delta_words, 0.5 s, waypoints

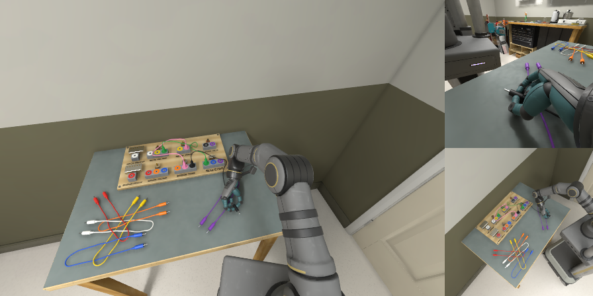R 50 655 317, 37 74 -57, -84 0 -55, 2, tips 15 28 90, 16 47 92, 5 38 59. Base. Camera 653, 0 71 70, 100 0 0

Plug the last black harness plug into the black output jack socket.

R right 2 up 22 tipaway 0 close 2t499504499i501495498m500500496 B500500500
